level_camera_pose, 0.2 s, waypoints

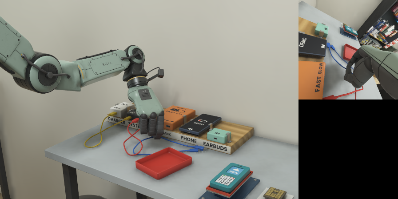R -5 508 1127, 0 100 0, 36 0 -93, 0, tips 22 48 130, 25 62 132, 8 52 78, -13 50 69. Base. Camera 543, -1 32 95, 100 3 0
R499627532500600500536500407000t500500500i500500500m500500500r500500500 B500500500

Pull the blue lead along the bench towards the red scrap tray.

R502623530500600500555500417000t503519487i504481486m500502498r500502499
